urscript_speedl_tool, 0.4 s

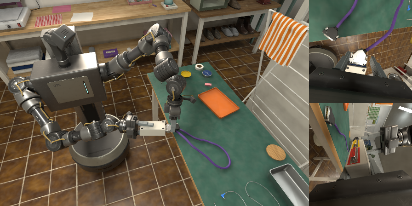R -18 732 489, 99 -5 -15, 0 -95 31, 41. L 84 707 495, -3 95 -30, -3 -31 -95, 59. Camera 859, 0 74 67, 100 0 0

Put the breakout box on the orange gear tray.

speedl(in_tool([0.000, 0.002, 0.000, 0.01, 0.00, -0.18]), a=5) # right
rq_move(184) # right
speedl(in_tool([-0.043, 0.003, -0.111, -0.01, 0.03, 0.11]), a=5) # left
rq_move(19) # left
